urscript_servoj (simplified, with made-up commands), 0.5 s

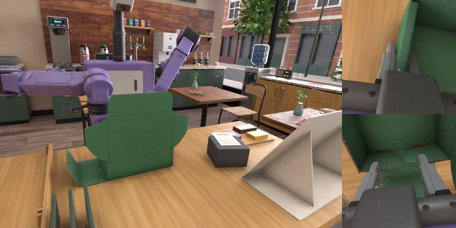R joints 96 43 90 99 -47 -114 1, 506 -158 77, 0 0 -100, 100 5 0, 61. L joints 137 6 37 115 -87 -46 120, 518 63 21, 55 3 -84, 5 -100 0, 14. Torso joints 684. Base. Camera 1132 -217 401, -85 41 -31, 42 91 5
right: servoj([1.6783, 0.7458, 1.5634, 1.7356, -0.8280, -1.9844, 0.0230])
right: rq_move(90)
left: servoj([2.3844, 0.1102, 0.6494, 2.0002, -1.5177, -0.8019, 2.1020])
left: rq_move(217)
set_torso([0.684])
set_base([0.000, 0.000, 0.0000])

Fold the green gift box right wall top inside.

right: servoj([1.7996, 0.8626, 1.5224, 1.7612, -0.6766, -2.0367, 0.2695])
right: rq_move(157)
left: servoj([2.3746, 0.0931, 0.6327, 2.0065, -1.5958, -0.7967, 2.1770])
left: rq_move(244)
set_torso([0.682])
